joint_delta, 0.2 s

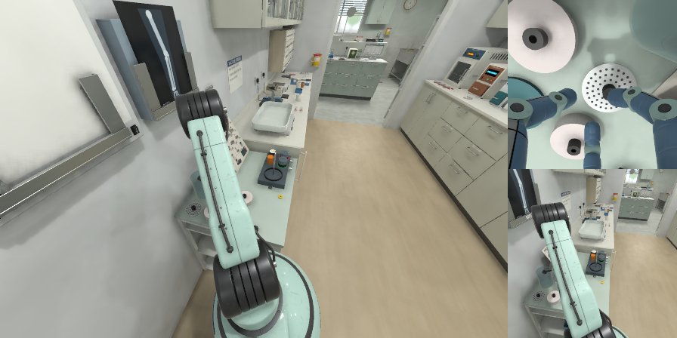R joints 71 42 102 8 35 22, 153 -481 92, 0 2 -100, -18 -98 -2, 37, tips 0 -27 147, 23 13 146, -23 13 146. Torso joints 314. Base. Head -89 41. Camera -30 125 775, 1 -75 -66, -100 -2 0

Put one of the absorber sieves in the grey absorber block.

R513549454498493438501t500500500i500500501m500500501 B500500500 E500500
